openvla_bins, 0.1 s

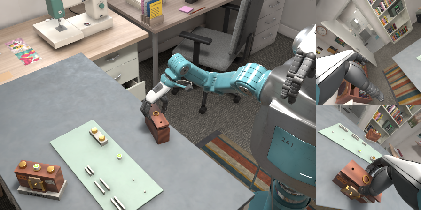R -9 33 1390, 0 75 66, -92 26 -30, 45, tips 15 15 124, 24 76 125, 7 76 125. L 288 -44 703, -7 80 60, 67 -41 62, 96, tips 15 12 123, 21 -106 124, 4 -106 125. Base. Camera 1048, -1 -75 -66

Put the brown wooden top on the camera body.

128 128 128 128 128 128 81 128 128 128 128 128 128 128 128 128 128 128 128 128 128 128 255 128 128 128 128 128 128 128 128 128 128 128 128
